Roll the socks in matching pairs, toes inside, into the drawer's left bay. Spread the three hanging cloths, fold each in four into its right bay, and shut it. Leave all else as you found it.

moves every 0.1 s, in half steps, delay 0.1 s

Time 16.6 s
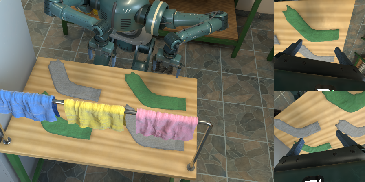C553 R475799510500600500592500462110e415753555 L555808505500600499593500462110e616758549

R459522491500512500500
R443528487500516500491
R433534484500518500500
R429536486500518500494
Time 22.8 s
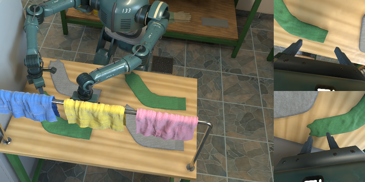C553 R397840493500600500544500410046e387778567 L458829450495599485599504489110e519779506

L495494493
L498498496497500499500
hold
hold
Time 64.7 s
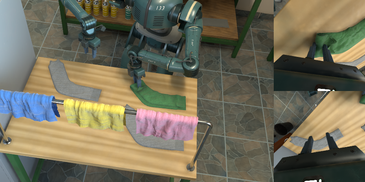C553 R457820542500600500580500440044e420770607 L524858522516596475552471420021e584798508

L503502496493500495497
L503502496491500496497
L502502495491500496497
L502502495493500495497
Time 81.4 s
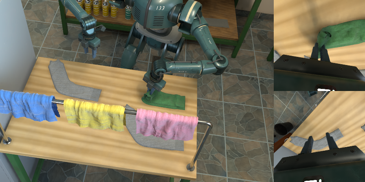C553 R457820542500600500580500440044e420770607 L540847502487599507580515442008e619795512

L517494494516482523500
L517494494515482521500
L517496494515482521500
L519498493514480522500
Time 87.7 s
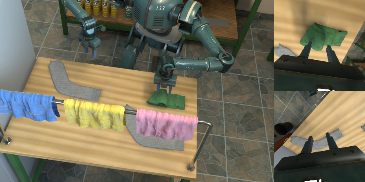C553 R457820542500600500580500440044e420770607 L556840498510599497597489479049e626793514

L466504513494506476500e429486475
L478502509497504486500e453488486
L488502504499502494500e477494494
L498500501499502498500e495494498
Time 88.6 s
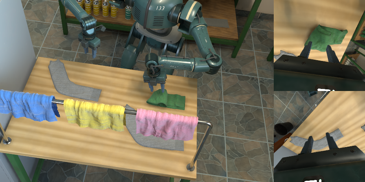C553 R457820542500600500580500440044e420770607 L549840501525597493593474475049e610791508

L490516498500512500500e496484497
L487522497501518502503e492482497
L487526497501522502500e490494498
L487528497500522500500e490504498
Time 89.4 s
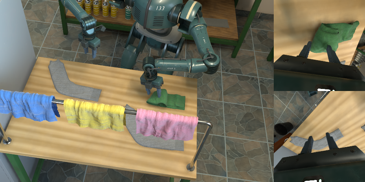C553 R457820542500600500580500440044e420770607 L545850500523597487584474453052e607790508

L500528500
L501528502500502500500
L500522500
L500514500
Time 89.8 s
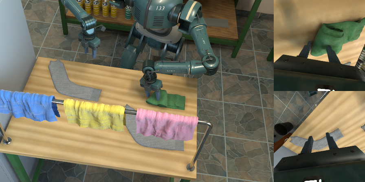C553 R457820542500600500580500440044e420770607 L545856500522597487582475449052e607793508

hold
L500502500
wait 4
L500502500
L500504500
hold
hold
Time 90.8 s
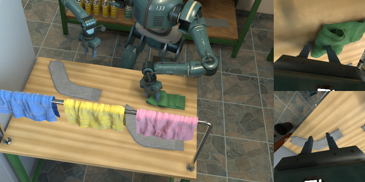C553 R457820542500600500580500440044e420770607 L545858500521597486582475449052e607794508

L502504499502500499497
L504504498499500498500
L505504497498500496497
L507502496497500495500
L506502495496500493497
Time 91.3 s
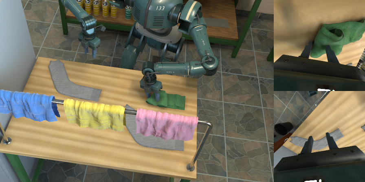C553 R457820542500600500580500440044e420770607 L545858499522596486582474449046e607794508

L508502494496500493500
L508502494496500493497
L508502494496500493500
L506502495495500494497
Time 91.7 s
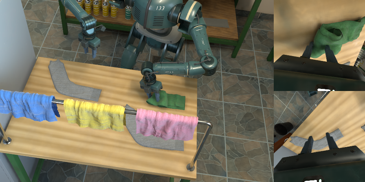C553 R457820542500600500580500440044e420770607 L546858499526595484581469449041e605793508

L506502495494500492500
L509502495495498491497
L509502495495498491500
L506500495494500492497
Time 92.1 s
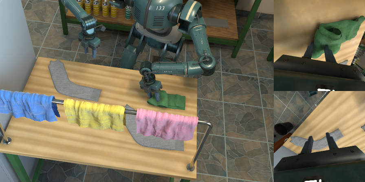C553 R457820542500600500580500440044e420770607 L547857498531593481579464450035e604793507

L506502495494500492500
L504500496495500491497
L506500495495500491500
L504500496494500492497
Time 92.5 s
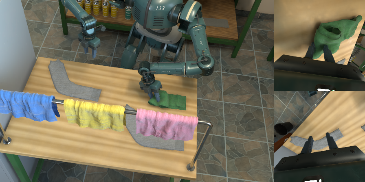C553 R457820542500600500580500440044e420770607 L548857497536591478577458452030e602793507

L505502497494500492500
L504500498495500491497
L504502498496500493500
L502502499498500496497
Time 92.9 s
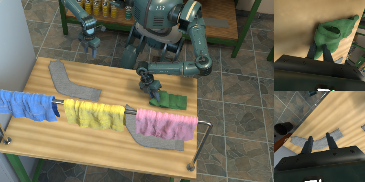C553 R457820542500600500580500440044e420770607 L549857497542587475574451454024e599793507

hold
L500502500500500500497
hold
L500500500500500500497
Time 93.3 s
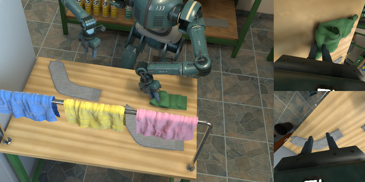C553 R457820542500600500580500440044e420770607 L549857497543586474573450454018e598793507

hold
L500500500500500500497
L500498500502500504500
L500494500504498507497
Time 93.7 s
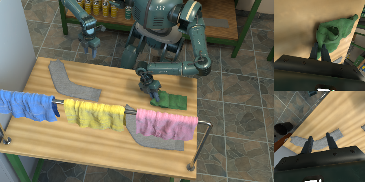C553 R457820542500600500580500440044e420770607 L549857497543586474573450454013e598793507

L502486499506496512500
L504480498510494520497
L504474498513494525500
L506474499515494526500
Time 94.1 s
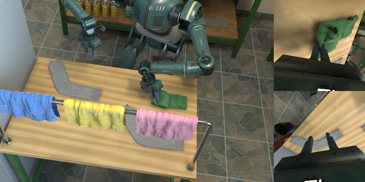C553 R457820542500600500580500440044e420770607 L549855497536591479578458454008e604792507

L507474501516494528500
L509478500516492528497
L510482502514490529500
L510488502514490527500
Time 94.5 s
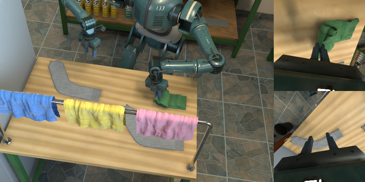C553 R457820542500600500580500440044e420770607 L551849496518598490587480455007e616791510

L512488501512490528500
L514488502512488528500
L517490503512488528500
L518490500513488529500
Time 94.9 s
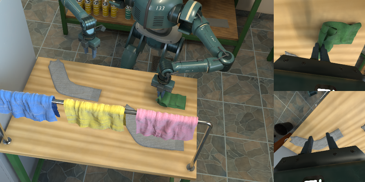C553 R457820542500600500580500440044e420770607 L554847497498600500592502460007e628791515

L518490500511488530500
L519492502512488528500
L519494502512488528500
L520496499510488529500
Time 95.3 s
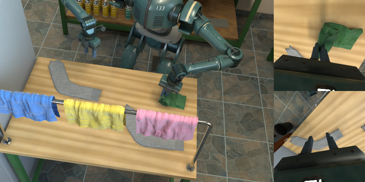C553 R457820542500600500580500440044e420770607 L558845497477597507592524469007e639791522

L522498500510486529500
L522498500508486529500
L524500499506486530500
L527502500506486529500
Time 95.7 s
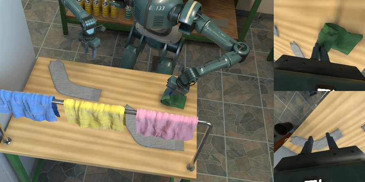C553 R457820542500600500580500440044e420770607 L562844497456590510587545480007e649790531

L527504500506486529500
L527506500506486529500
L522506500505488522500
L518506500504492516500
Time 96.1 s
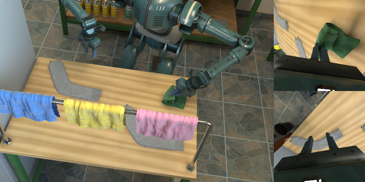C553 R457820542500600500580500440044e420770607 L568845497438578507578562490007e657787541

L509504500503496510500
L504502500
hold
hold
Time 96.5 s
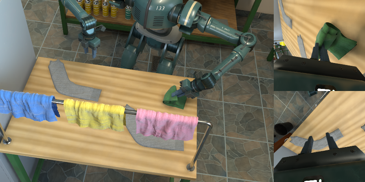C553 R457820542500600500580500440044e420770607 L570846497432573506573569494007e659786544

hold
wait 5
L503500501
L506502499499498503500
L511504499500498504500
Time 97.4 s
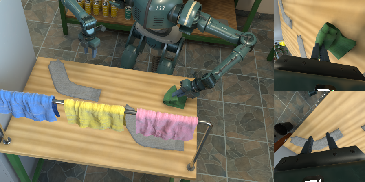C553 R457820542500600500580500440044e420770607 L571846497432573506573568494007e659785544

L515504499499496507500
L518506500499496507500
L518508500501496506500
L515510499501496506500
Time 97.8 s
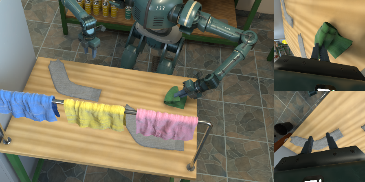C553 R457820542500600500580500440044e420770607 L574847497429570504570572495007e661784546

L516512501501496506500
L516512501
L513512500501498502500
L509510500501498502500
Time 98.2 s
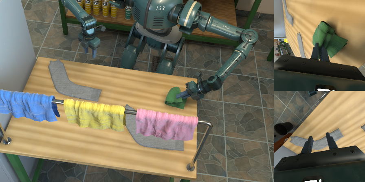C553 R457820542500600500580500440044e420770607 L577849497426568503567574497007e662783548

L505508502
L503504501
hold
hold
hold
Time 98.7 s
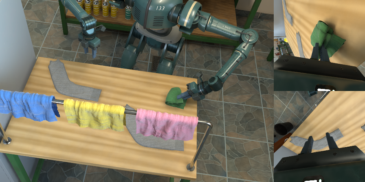C553 R457820542500600500580500440044e420770607 L578850497426567502567574498007e662783549

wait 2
L497500499499500498505
L497498499500500496500
L497498499500500496505
L497498499500500496500
L498498501501500493506
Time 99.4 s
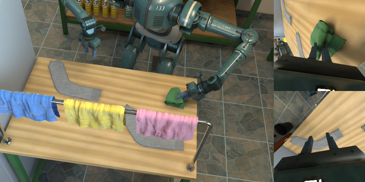C553 R457820542500600500580500440044e420770607 L578850496427569502569573498015e662783548

L498496501501500493500
L500496500499500494507
L502496499499500494500
L504498500500500491500
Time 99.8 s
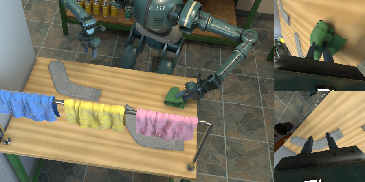C553 R457820542500600500580500440044e420770607 L577850497431572502572569498028e662783548

L509498500500500491500
L513496500500500491504
L521496498499500489500
L526496498501500488500
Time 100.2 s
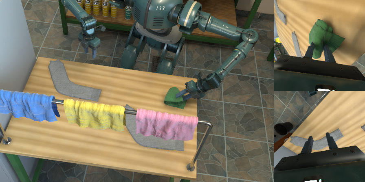C553 R457820542500600500580500440044e420770607 L579849496435576502576565498032e662783548

L524494499501500488500
L517492498498500487505
L509486500497502481500
L503476501498504474504
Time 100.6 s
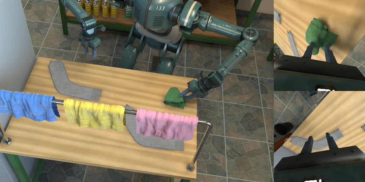C553 R457820542500600500580500440044e420770607 L584848496442582502582558498037e663782550

L498466501499504471500
L496460502500504469504
L494464501500504469500
L491472500497504468503
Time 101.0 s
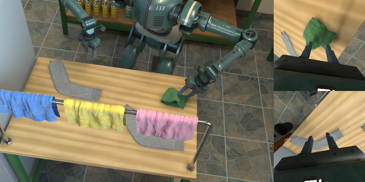C553 R457820542500600500580500440044e420770607 L584841497460591502591541495045e661783546

L487486502497502468500
L484496504496502466504e464514447
L478502505496504466500
L473502505496504466503
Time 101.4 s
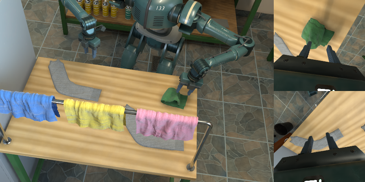C553 R457820542500600500580500440044e420770607 L581837497482598501598518493052e654787537

L466504508498504465500
L460502509496504466503
L455502509497504468500
L457502508496504471500
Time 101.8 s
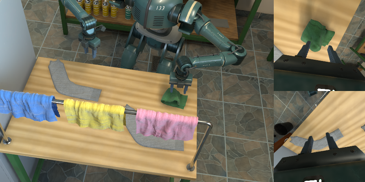C553 R457820542500600500580500440044e420770607 L574838499507600499599492490058e641791523

L466502508497502477500e435502461
L478502505499502485500e459494476
L488500504498500492500
L496500502499500498500
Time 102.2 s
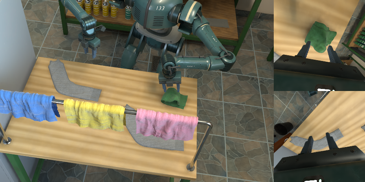C553 R457820542500600500580500440044e420770607 L567838500525597497596475488058e627791514

hold
hold
L498504501500502500500
L495510503500506500500e499492498
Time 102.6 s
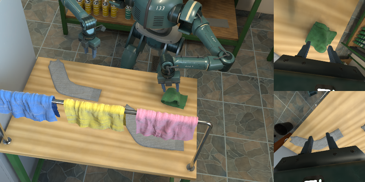C553 R457820542500600500580500440044e420770607 L567838500525597497596474489058e626791514

L492520506501510502500
L488526508501514502500
L488530508501518502500
L488530506501518502497
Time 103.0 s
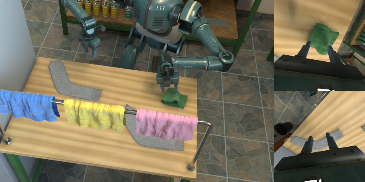C553 R457820542500600500580500440044e420770607 L565842501525597495595475482058e626791514

L491532505501518502500
L493534504501516502500
L496534502500514500500
L498534501500510500500
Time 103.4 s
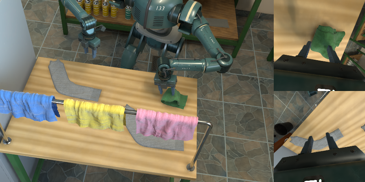C553 R457820542500600500580500440044e420770607 L563849502523597493592476470055e625794514

L500532500500506500500
L500530500
L500522500
L500516500
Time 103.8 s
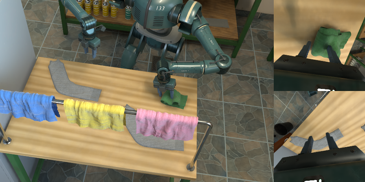C553 R457820542500600500580500440044e420770607 L563855502523597492591476465055e625797514

hold
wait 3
L500502500
L500504500
hold
